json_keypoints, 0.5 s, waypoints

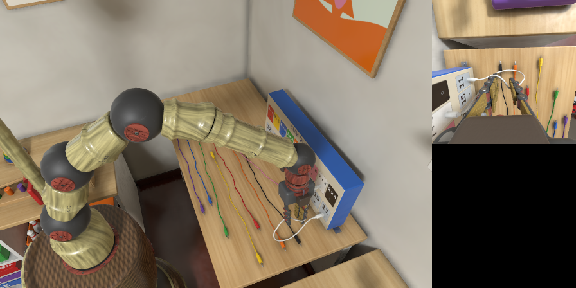R 647 -266 131, 4 -9 -100, -99 15 -5, 26. Camera 241 -585 989, 30 62 -72, 88 -48 -6
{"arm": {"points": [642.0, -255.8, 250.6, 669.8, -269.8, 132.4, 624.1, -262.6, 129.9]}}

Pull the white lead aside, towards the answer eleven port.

{"arm": {"points": [652.4, -277.5, 195.6, 678.4, -293.5, 77.5, 635.6, -285.2, 75.0]}}
